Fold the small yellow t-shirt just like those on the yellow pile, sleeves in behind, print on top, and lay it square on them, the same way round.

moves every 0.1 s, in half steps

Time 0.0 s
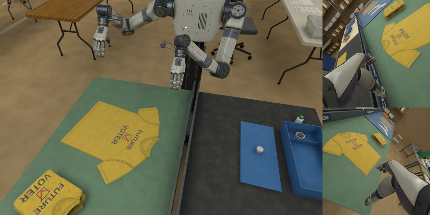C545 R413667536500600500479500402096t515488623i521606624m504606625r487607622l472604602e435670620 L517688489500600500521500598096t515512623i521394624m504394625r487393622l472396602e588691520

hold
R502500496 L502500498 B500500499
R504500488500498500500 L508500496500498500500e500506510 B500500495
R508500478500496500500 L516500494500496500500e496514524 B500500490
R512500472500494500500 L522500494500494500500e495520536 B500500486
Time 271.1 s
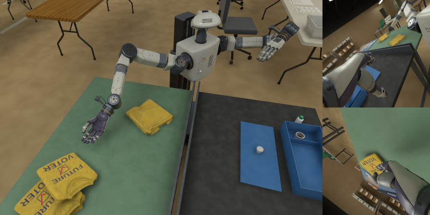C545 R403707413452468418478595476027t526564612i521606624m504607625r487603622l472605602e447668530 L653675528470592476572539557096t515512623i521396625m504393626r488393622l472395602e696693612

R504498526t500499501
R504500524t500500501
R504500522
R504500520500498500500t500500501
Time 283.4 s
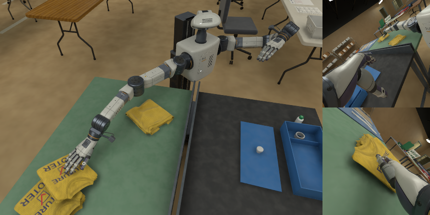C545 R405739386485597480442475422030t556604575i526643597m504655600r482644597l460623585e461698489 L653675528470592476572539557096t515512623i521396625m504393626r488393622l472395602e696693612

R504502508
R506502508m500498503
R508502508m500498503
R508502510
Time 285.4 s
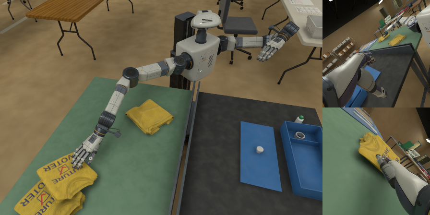C545 R410741394485597481442476422030t556604575i526643597m504653602r482644597l460623585e452693502 L652675528470592476572539557096t515512623i521396625m504393626r488393622l472395602e696693612

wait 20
R500494500
R500486500
R500480500
R500480500498500500500
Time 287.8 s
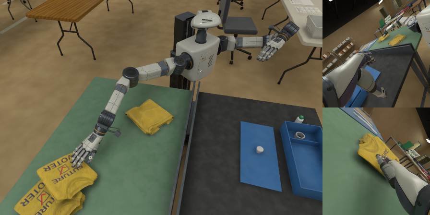C545 R410738394485597481442476422030t556604575i526643597m504653602r482644597l460623585e452692502 L652675528470592476572539557096t515512623i521396625m504393626r488393622l472395602e696693612

R500478502494500504500
R500476502490500508500
R498472502484500512500
R498470500480502516500
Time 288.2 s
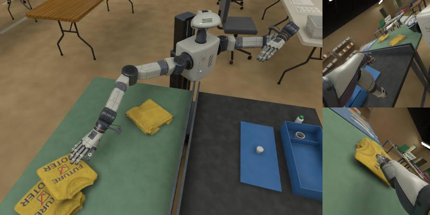C545 R410733394480594474443467424030t556604575i526643597m504653602r482644597l460623585e450690506 L652675528470592476572539557096t515512623i521396625m504393626r488393622l472395602e696693612

R496468500476502518500
R494468498472500520500
R490470498472500520500
R486474496472502522500
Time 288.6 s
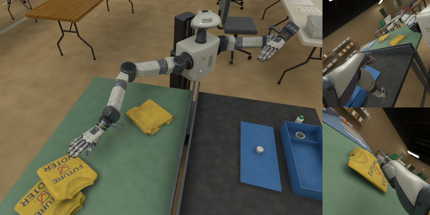C545 R408727393469586460448449432030t556604575i526643597m504653602r482644597l460623585e447689512 L653675528470592476572539557096t515512623i521396625m504393626r488393622l472395602e696693612

R484476494472502520500
R484480492474500520500
R484484494478500516500
R484488494480500514500
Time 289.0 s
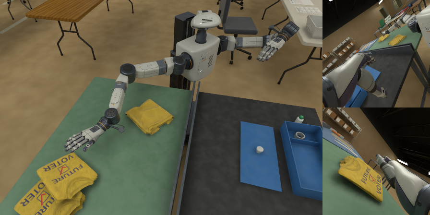C545 R405722391457572445456431443030t556604575i526643597m504653602r482644597l460623585e446694514 L652675528470592476572539557096t515512623i521396625m504393626r488393622l472395602e696693612

R486492494484502512500
R488496494486502512500
R492496494490500508500
R492498496492500506500
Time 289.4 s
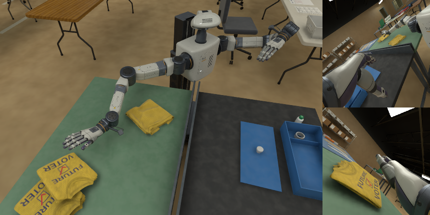C545 R402720390451562438462421452030t556604575i526643597m504653602r482644597l460623585e446698513 L652675528470592476572539557096t515512623i521396625m504393626r488393622l472395602e696693612

hold
R498500500498500502500
hold
hold
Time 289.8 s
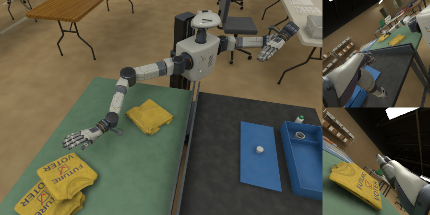C545 R401720389450559437464419454030t556604575i526643597m504653602r482644597l460623585e446699513 L652675528470592476572539557096t515512623i521396625m504393626r488393622l472395602e696693612

R500500500
hold
Rt501500500i500499501
Rt516486508i499493508m500496504r500499501
Rt522459526i497483516m500486512r501492509l501498503
Rt506429542i496474521m500470519r503484514l505492509
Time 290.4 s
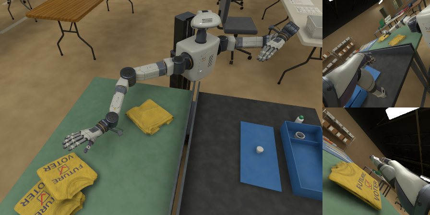C545 R401720389450559437464419454042t575581590i524632608m504644611r483640602l461622586e446699513 L652675528470592476572539557096t515512623i521396625m504393626r488393622l472395602e696693612

Rt466411543i496474518m500462517r504468521l509485515
Rt445422525m500471511r504476514l510485514
Rt454452508i499487506m500482504r502483508
Rt476476497r501491503l503495504
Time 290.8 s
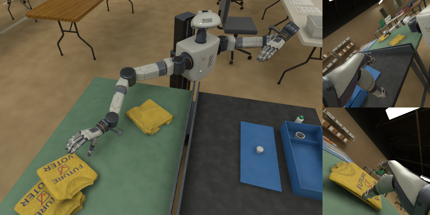C545 R401720389450559437464419454096t524494625i521608623m504608625r487612620l471605601e446699512 L652675528470592476572539557096t515512623i521396625m504393626r488393622l472395602e696693612

Rl502498502
Rt493496499l501499501
Rl501500500
Rt495516501i500485501m500489500r500488500l500493504
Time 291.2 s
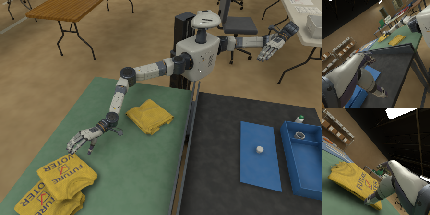C545 R401720389450559437464419454096t517488623i521606624m504606625r487607621l472603603e446699512 L652675528470592476572539557096t515512623i521396625m504393626r488393622l472395602e696693612

R500502500t498517501i500484501m500488500r500487500l500490505
R498504498t499515501i500487500m500488500r500487500l500490505
R498506496t500505500m499488500r500488500l501490503
R498508496t500503500i500498500m499499500r500492500l500495502
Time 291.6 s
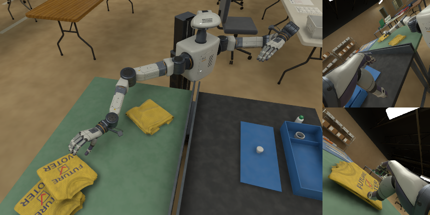C545 R401721389450559437464419454069t515505624i521589625m504590625r487589621l473589609e447700512 L652675528470592476572539557096t515512623i521396625m504393626r488393622l472395602e696693612

R498510498t501512500i500493501m500499500r500495500l500497501
R498512498t500503500i500497500m500499500
R498514496t500512500i499493500m500493500
R498516496t500496500i500501500m500495500
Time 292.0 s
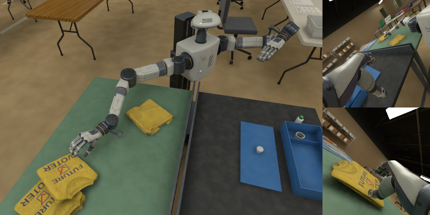C545 R400723388450559437464419454056t515514625i521583625m504587625r488586621l472588609e447700511 L652675528470592476572539557096t515512623i521396625m504393626r488393622l472395602e696693612

R498516496t500496500i500501500
R498518498
R498518498
R498516498
